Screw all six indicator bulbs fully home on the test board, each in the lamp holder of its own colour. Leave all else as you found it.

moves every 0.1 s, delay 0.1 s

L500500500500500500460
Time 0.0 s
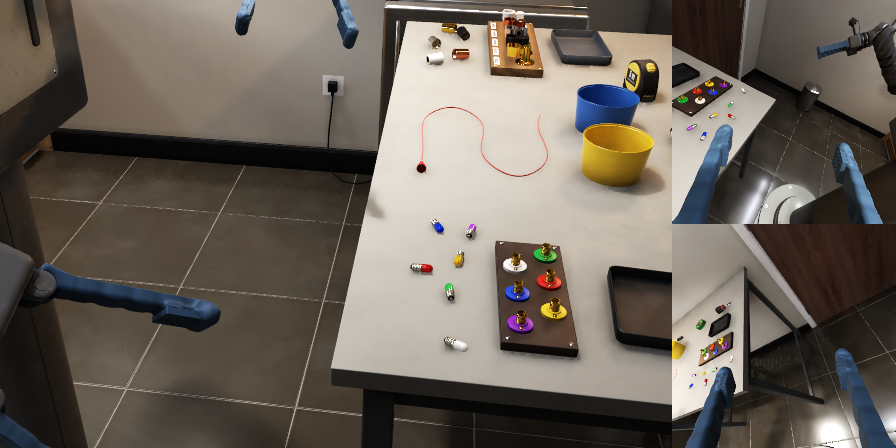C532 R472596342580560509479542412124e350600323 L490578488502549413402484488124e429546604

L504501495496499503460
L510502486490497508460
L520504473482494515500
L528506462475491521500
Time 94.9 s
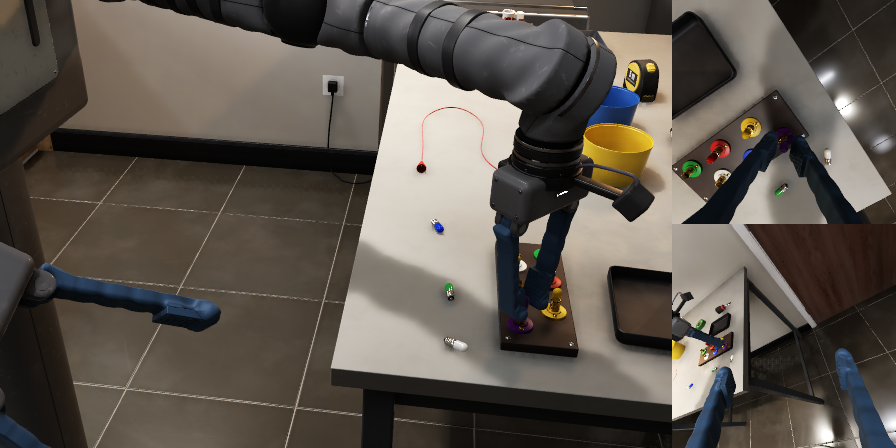C532 R472596342580560509479542412124e350600323 L550628411501600499423500436016e492563472

L500500500499431501500
L500500500499431501500e500494499
L500500500499432501500
L500499501499432501500
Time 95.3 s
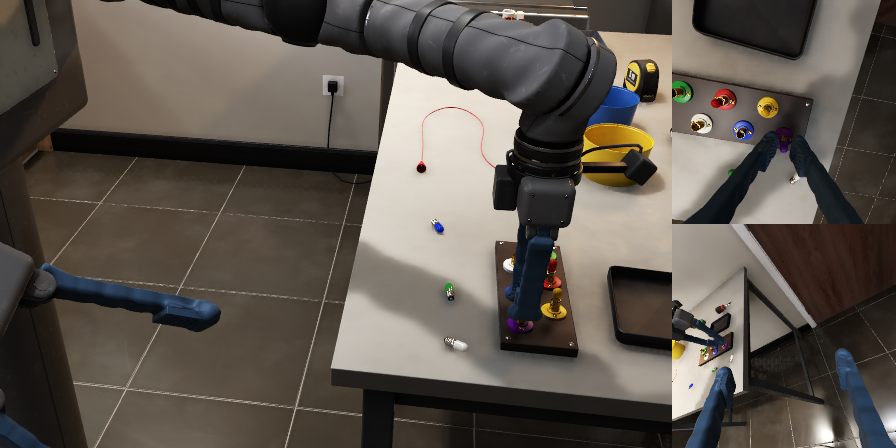C532 R472596342580560509479542412124e350600323 L550628411501600499506499400016e493562473

L500500500499432501500
L500500500499431501500
L500500500500431501500
L500500500499431501500e500494499
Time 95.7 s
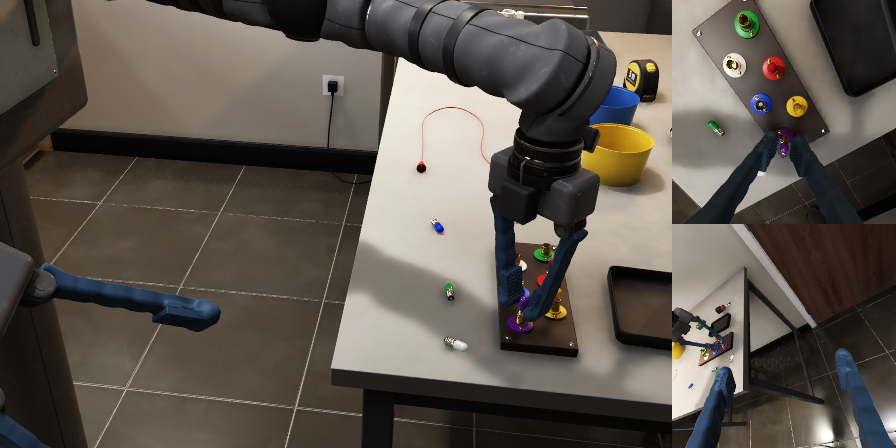C532 R472596342580560509479542412124e350600323 L550628411501600499570498429016e493562473

L500500500499431501500
L500500501499431501500
L500500501499431501500
L500499500499432501500
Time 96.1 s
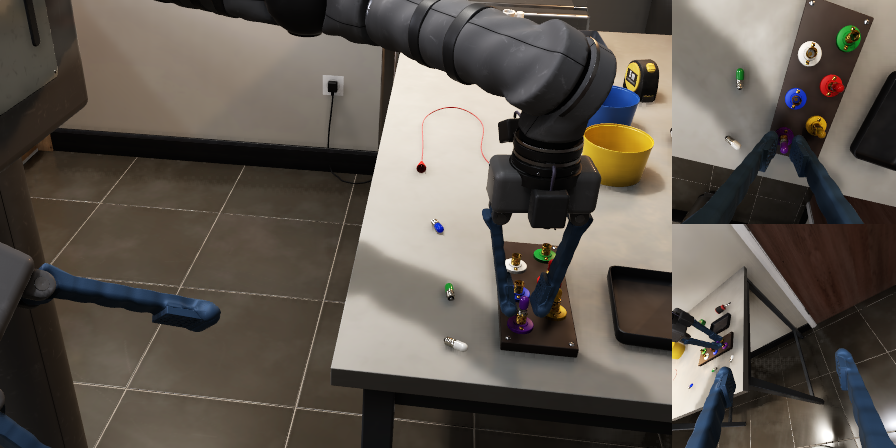C532 R472596342580560509479542412124e350600323 L550628411501600499599499515016e493560473

L500500500499432501500
L500500500499432501500e500494499
L499500500499431501500
L500500500500431501500
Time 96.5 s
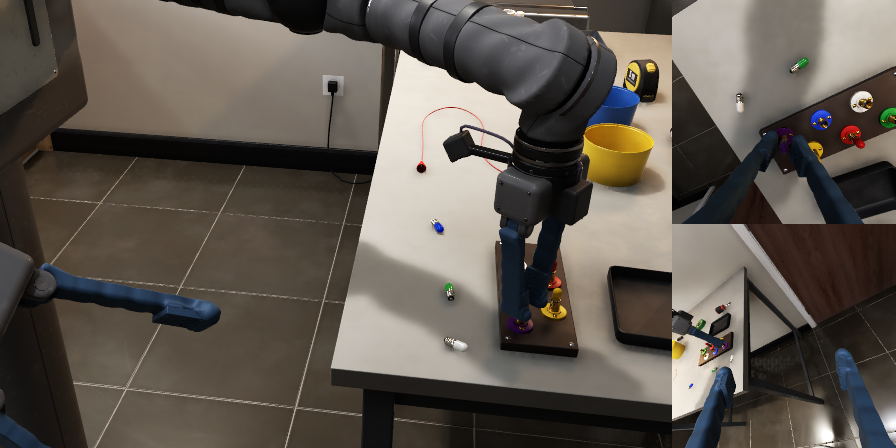C532 R472596342580560509479542412124e350600323 L550628411501600499564500577016e493559473

L500500500499431501500
L500500500499431501500
L500499500499432500500
L500500500499432501500e500493500
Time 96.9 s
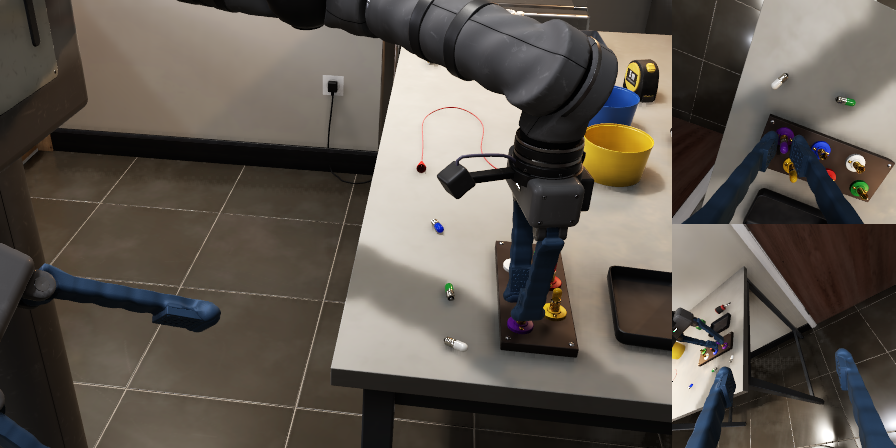C532 R472596342580560509479542412124e350600323 L550628411501600499476501597016e493557472

L500500500499432501500
L500500500499435501500
L500500500499454500500
L500500500500476500500
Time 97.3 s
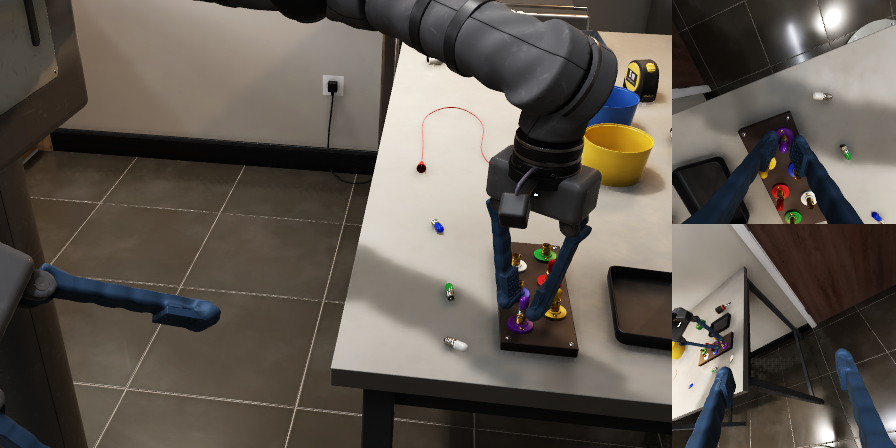C532 R472596342580560509479542412124e350600323 L550628411501600499418501557016e492556472

hold
L500500500500499500484
hold
hold
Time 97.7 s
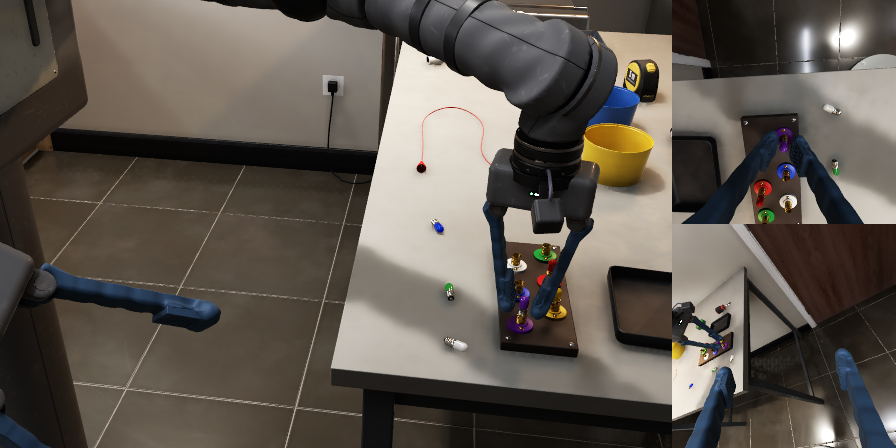C532 R472596342580560509479542412124e350600323 L550628411501600499408502539016e492555472

hold
hold
hold
hold
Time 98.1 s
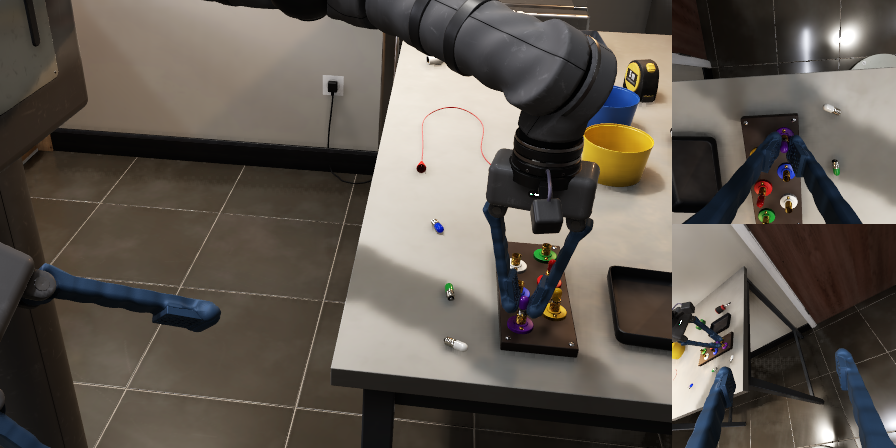C532 R472596342580560509479542412124e350600323 L550628411501600499408502539008e493555472

hold
L499500500500523500500
L499500500501546500500
L499500500501564500500
L499500500501568500500
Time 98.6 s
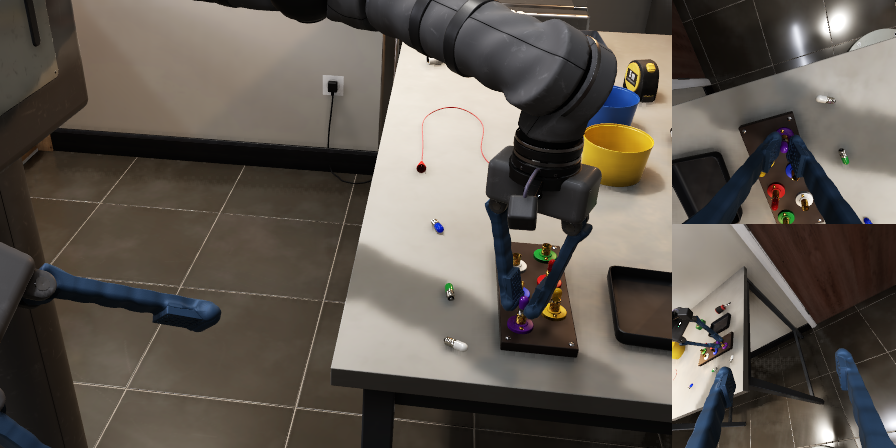C532 R472596342580560509479542412124e350600323 L551628411501600499432501573008e492557472

L499500500501569500500e501502501
L499500500501569499500
L499500500501569499500
L499500500501569500500
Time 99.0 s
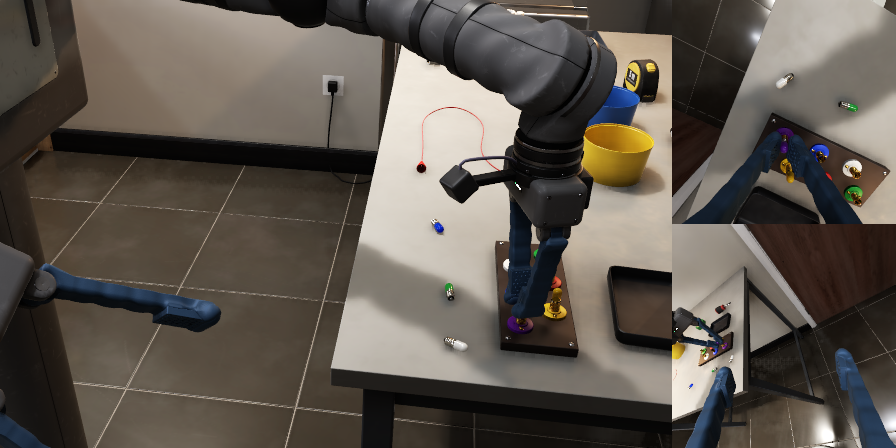C532 R472596342580560509479542412124e350600323 L551628411502600499508501600008e493558473

L499500500501570500500
L499500500501570500500
L499500500501569499500e500502501
L499500500501569499500e500501501
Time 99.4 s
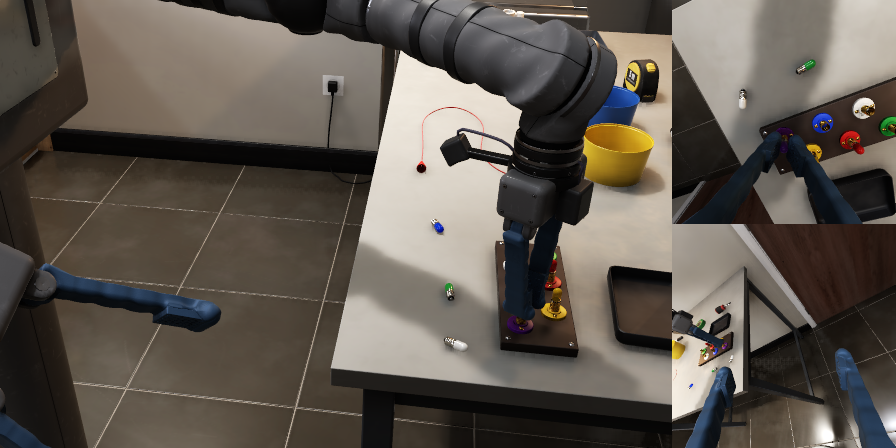C532 R472596342580560509479542412124e350600323 L550628411501600499580500561008e493560472

L499500500501569499500e501501501
L500500500501569500500
L500500500501569500500
L500500500501569499500
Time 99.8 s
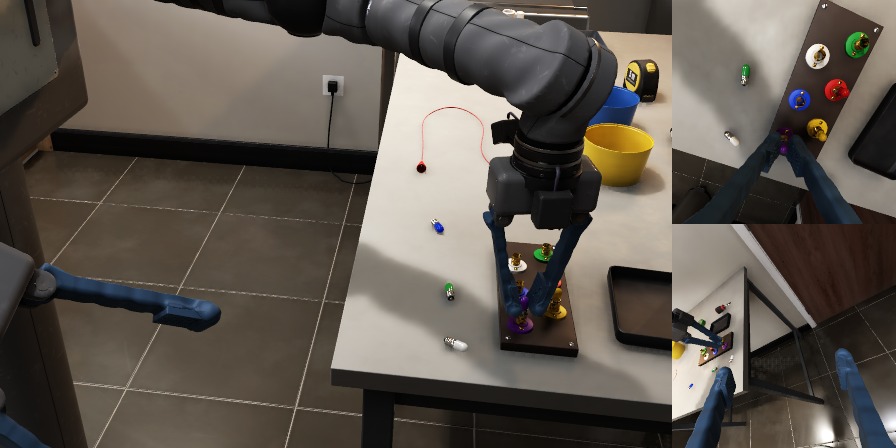C532 R472596342580560509479542412124e350600323 L550628411501600499598499482008e492561472

L500500500501569499500
L500500500501569499500
L500500500501569499500
L500500500500569499500e502501504
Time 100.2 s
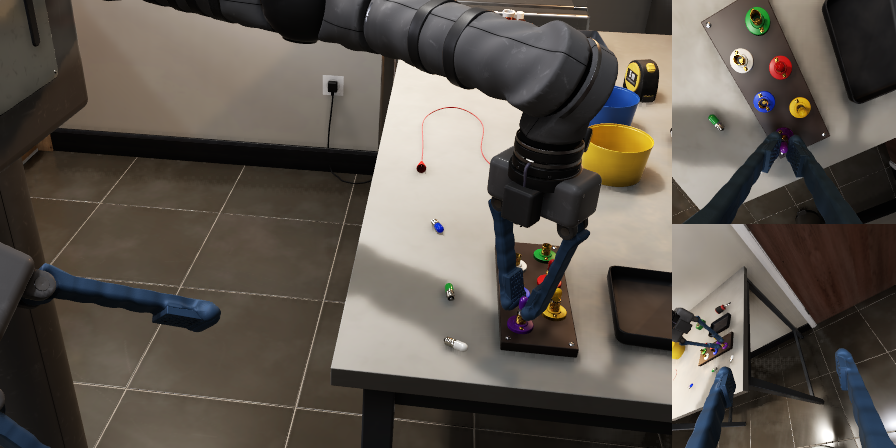C532 R472596342580560509479542412124e350600323 L550628411501600500561499421008e492562472

L500500500500569499500
L500500500501569500500
L500500500501569499500
L500500500501568499500
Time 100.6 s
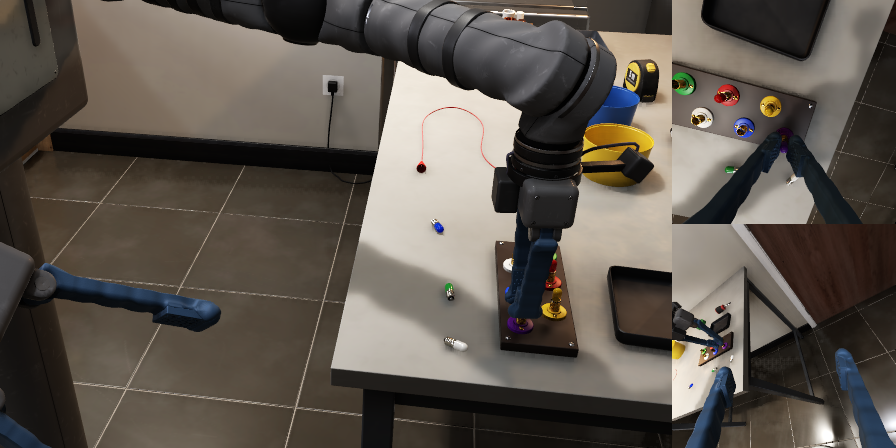C532 R472596342580560509479542412124e350600323 L550628411501600499482500402008e492563472

L500500500500568499500
L500500500501565500510
L500500500500546500508
hold
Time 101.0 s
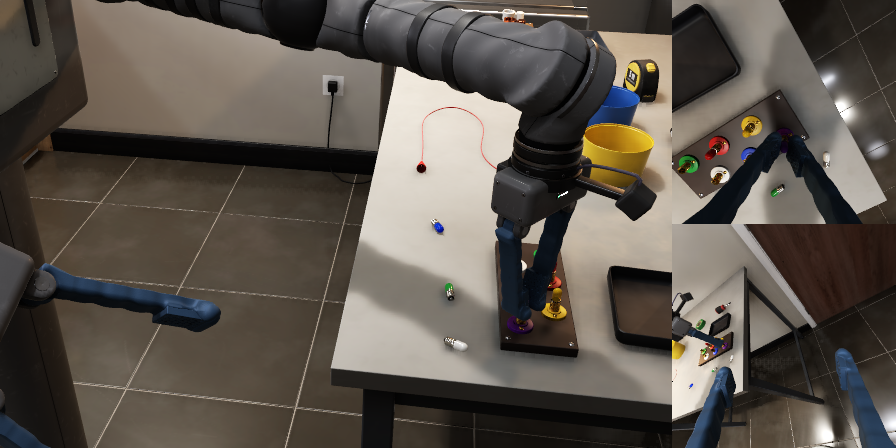C532 R472596342580560509479542412124e350600323 L550628411501600499417501445008e492564472

L500499500500507500500
L500500500
hold
L500500500500496500500
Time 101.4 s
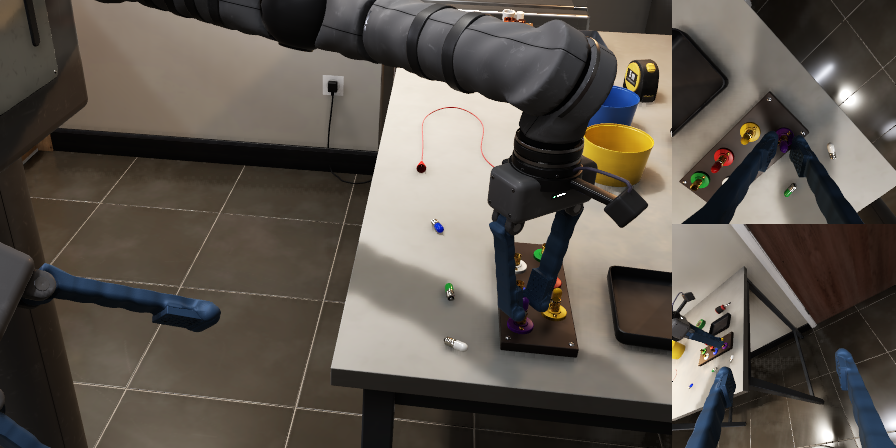C532 R472596342580560509479542412124e350600323 L550628411501600499411501455016e492564472

L500500500499476500500e502496503
L500500500499454500500
L500500500499438500500
L500500500499433501500
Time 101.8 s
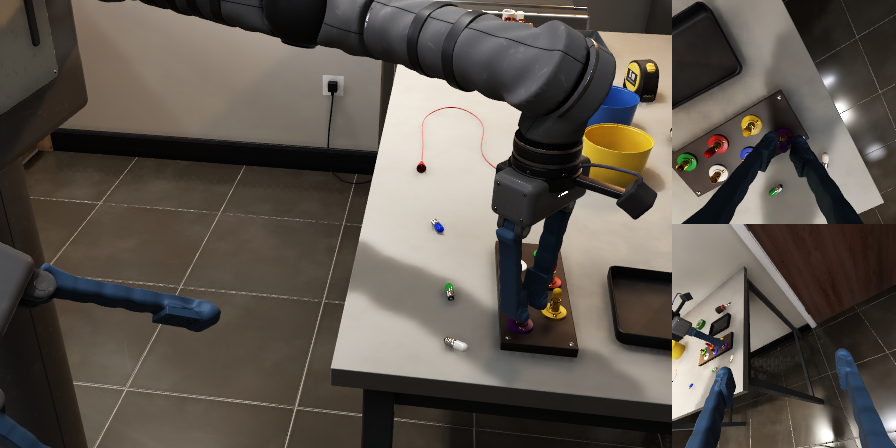C532 R472596342580560509479542412124e350600323 L550628411502600499438500422016e492563473

L500500500499432501500
L500500500499431501500
L500500500499431501500e501495501
L500500500499431501500e501494501
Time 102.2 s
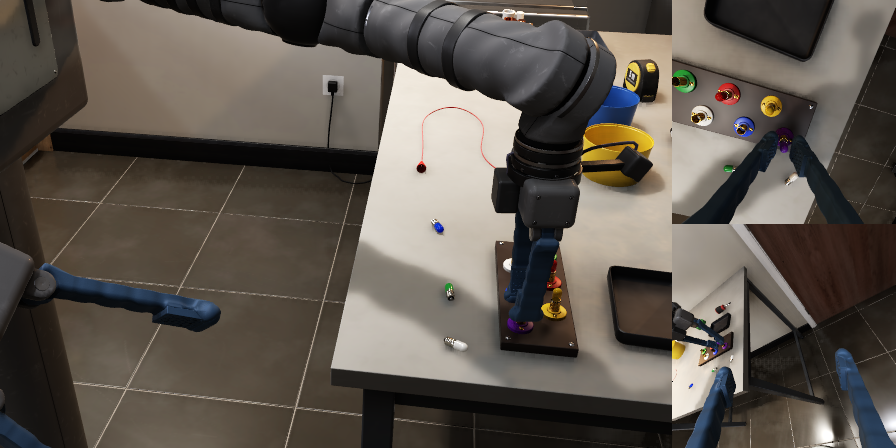C532 R472596342580560509479542412124e350600323 L550628411501600499506499400016e492563472

L500500501499432501500
L500500500499432501500
L500499500499431501500
L500500500499431501500
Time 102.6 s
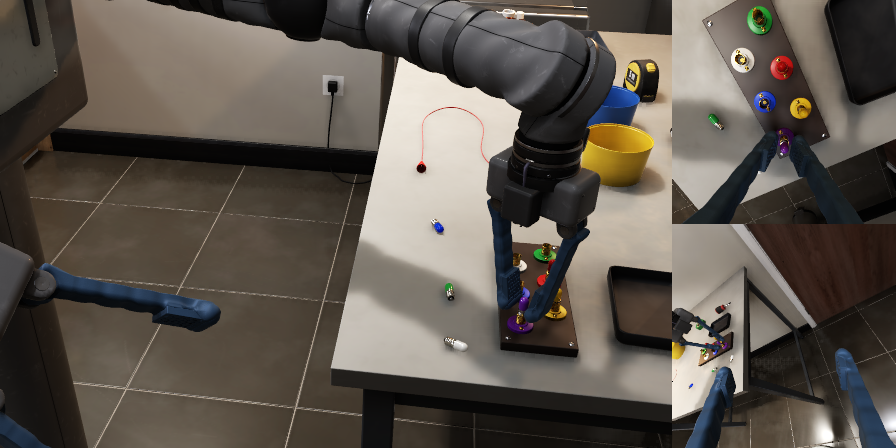C532 R472596342580560509479542412124e350600323 L550628411501600499584498445016e493561473

L500500500499431501500
L500500501500432501500e500494499
L500500500500432501500
L500500500499431501500
